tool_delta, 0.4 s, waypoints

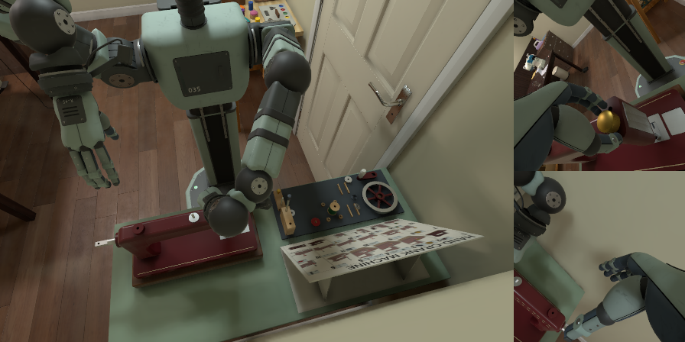R -249 371 261, 0 100 0, 24 0 -97, 81, tips 13 -10 103, 18 89 104, 3 90 105, -11 90 102. L -94 607 263, 0 100 0, 57 0 -82, 38, tips 13 -14 104, 20 -65 106, 6 -65 105, -9 -34 55. Base. Camera 849, 0 85 53, 100 0 0

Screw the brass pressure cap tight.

R501500500500500500500 L501501500500500417501t500500500i500500500m500500500r500500500 B500500500
